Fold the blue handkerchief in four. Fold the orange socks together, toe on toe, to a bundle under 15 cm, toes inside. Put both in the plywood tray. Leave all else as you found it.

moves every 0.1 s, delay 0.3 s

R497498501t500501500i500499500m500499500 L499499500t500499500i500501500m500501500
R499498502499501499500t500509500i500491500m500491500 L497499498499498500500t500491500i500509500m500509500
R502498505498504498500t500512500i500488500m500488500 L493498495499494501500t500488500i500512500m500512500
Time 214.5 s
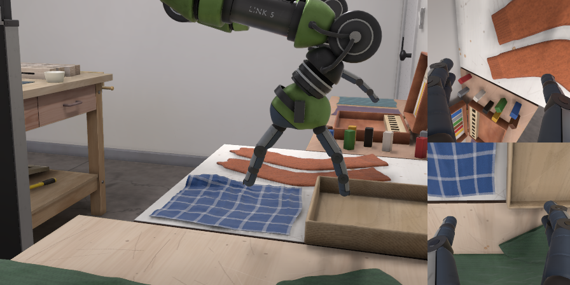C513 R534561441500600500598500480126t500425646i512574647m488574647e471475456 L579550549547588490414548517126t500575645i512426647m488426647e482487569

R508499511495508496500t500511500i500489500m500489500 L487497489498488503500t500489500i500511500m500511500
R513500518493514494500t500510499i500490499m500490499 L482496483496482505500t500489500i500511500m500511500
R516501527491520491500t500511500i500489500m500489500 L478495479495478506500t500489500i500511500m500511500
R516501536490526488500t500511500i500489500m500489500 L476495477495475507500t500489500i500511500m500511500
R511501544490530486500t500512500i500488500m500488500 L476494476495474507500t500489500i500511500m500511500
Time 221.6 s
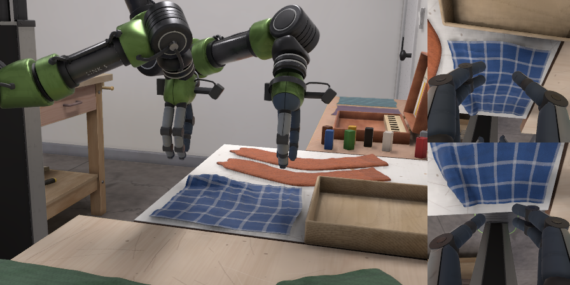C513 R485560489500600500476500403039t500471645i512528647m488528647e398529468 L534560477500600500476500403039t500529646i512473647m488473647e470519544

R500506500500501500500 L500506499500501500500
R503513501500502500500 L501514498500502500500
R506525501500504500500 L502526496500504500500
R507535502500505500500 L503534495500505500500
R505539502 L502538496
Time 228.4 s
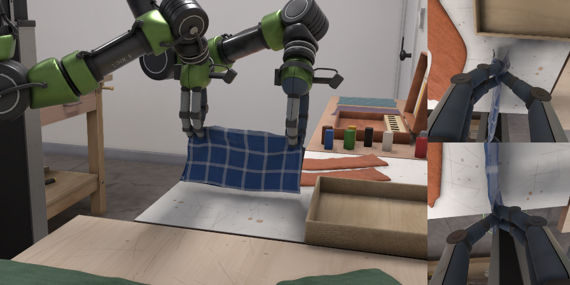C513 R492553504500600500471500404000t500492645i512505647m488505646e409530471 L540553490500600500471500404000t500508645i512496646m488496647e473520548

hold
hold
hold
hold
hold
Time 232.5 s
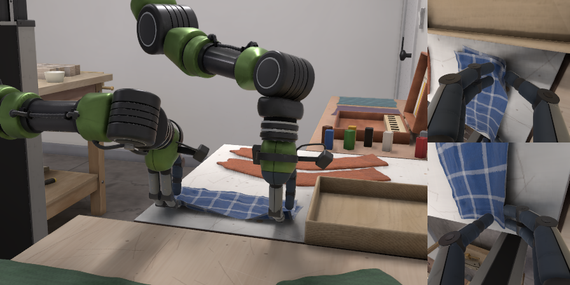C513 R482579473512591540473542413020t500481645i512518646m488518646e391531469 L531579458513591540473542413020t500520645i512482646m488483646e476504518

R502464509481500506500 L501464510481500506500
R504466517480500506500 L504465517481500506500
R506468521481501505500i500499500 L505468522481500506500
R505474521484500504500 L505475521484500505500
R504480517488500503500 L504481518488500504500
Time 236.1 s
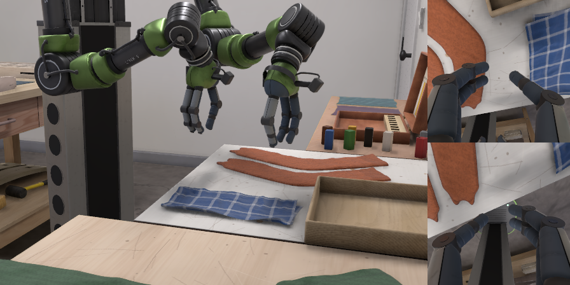C513 R494558536500600500440500420030t500476645i512523646m488523647e409531554 L535558506500600500440500420031t500525646i512477646m488477647e504516594

hold
R502501495500504500500t500497500i500503500m500503500 L503499503500499500500t500502500i500497500m500498500
R503503487500509500500t500489500i500512500m500511500 L506499504500497500500t500504500i500495500m500495500
R505505477500514500500t500487500i500514500m500514500 L511500506500495500500
R507506471500518500500 L516500508500492500500
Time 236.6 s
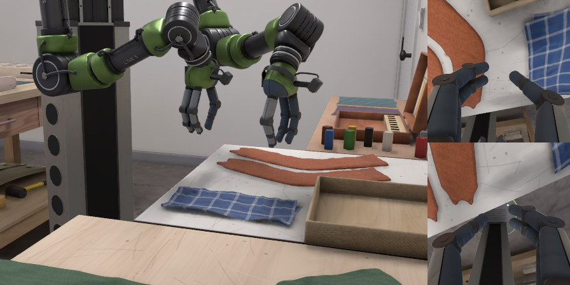C513 R494558536500600500440500420030t500476645i512523646m488523647e409531554 L535558506500600500440500420031t500525646i512477646m488477647e503516594

R508507467500521500500 L522500510500490500500
R509508466499522500500m500502500 L527499513500488500500
R509508465499522500500 L530499514500487500500
R508507465499522500500 L531500515500486500500
R508507465499523500500 L531500514500486500500
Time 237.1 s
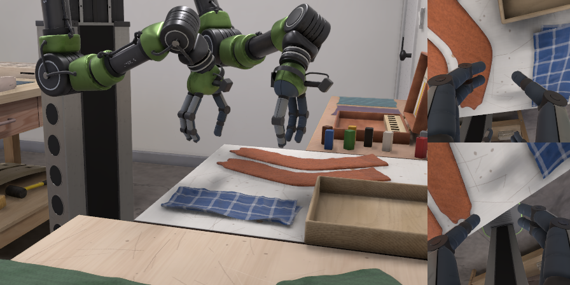C513 R497560525500600501423500436057t500463645i512536647m488537647e411531553 L541558508500600500448500414039t500529646i512472647m488472647e505516596

R508507465499523500500 L531500514500485499500
R509508465499522499500 L530500514500486499500
R508508465499522499500 L531500515500486499500
R508508465499522500500 L530500515500486500500
R508507466500522500500 L531500515500486500500
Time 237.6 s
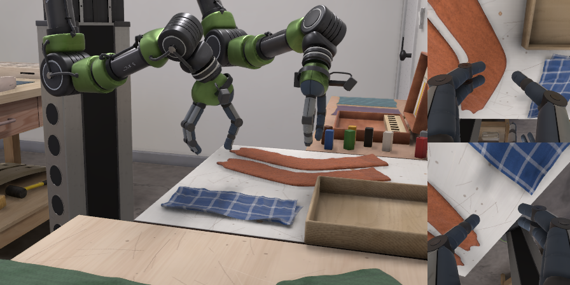C513 R500564510500600500407500464057t500462645i512537646m488537647e414531550 L554558514500600500467500406040t500529646i512472647m488472647e508517598

R509507466500522500500 L531500514500486500500
R509507465499522500500 L531500514500486500500
R508508465499522500500 L531500515500486499500
R508508466499522500500 L530500515500486499500
R508509467499522499500 L530499515500486499500
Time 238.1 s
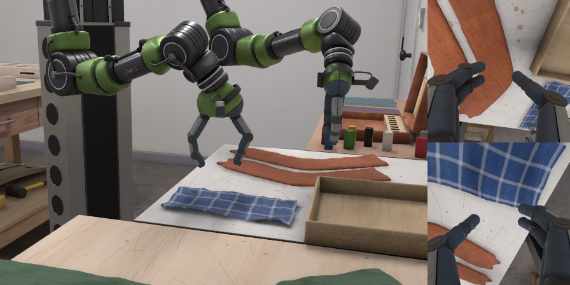C513 R504567495500600501400500495057t500462645i512537646m488537647e419530546 L567559519499600500486500401040t500529646i512472647m488472647e512516600

R507510470499521499500 L530499514500486500500
R505518478499515500500 L531499514500486500500
R503524486499509500500 L530500514499486500500
R501525494 L527500513500487500500
R500520498 L523500512500489499500
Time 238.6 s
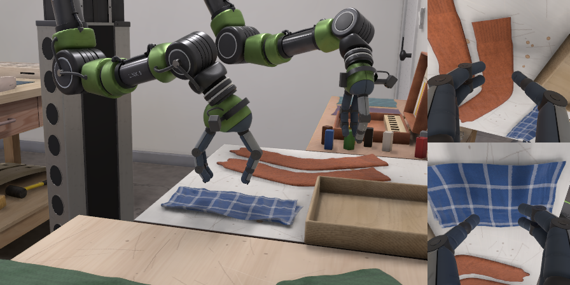C513 R507572481500600500404500526057t500462645i512537646m488537647e424528541 L581559525500600500507500400040t500529646i512472647m488472647e517515602

R499515500 L518499509500491499500
R499512501 L512500507500494499500
hold
L502499502
R499502501
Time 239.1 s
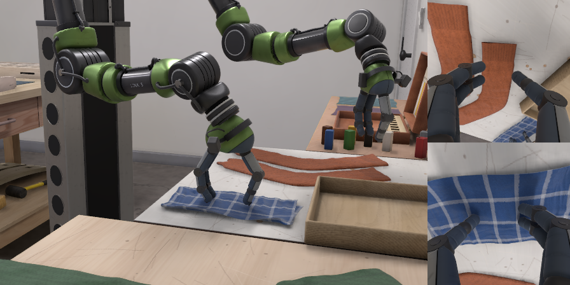C513 R508581478500600500405500532057t500462645i512537646m488537647e425528540 L591559530500600500524500403040t500529646i512472647m488472647e521513603

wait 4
L499499499
hold
hold
hold
Rt500499501
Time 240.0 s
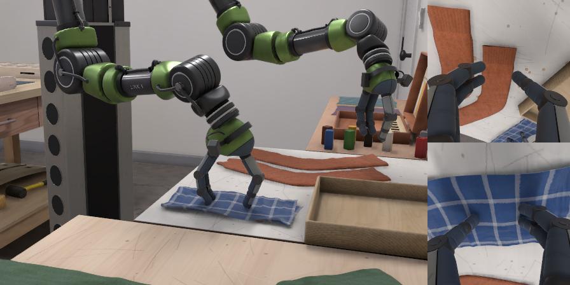C513 R508581478500600500405500532057t500462645i512537646m488537646e425528540 L592559530500600500525500403040t500529646i512472647m488472647e522512603

hold
Rt500504500i500496500m500496500
Rt500505500i500495500m500495500
R499501501t500505500
Rt500505500i500495500m500495500
Rt500505500i500495500m500495500
Rt500505500i500495500m500495500
Rt500505500i500495500m500495500
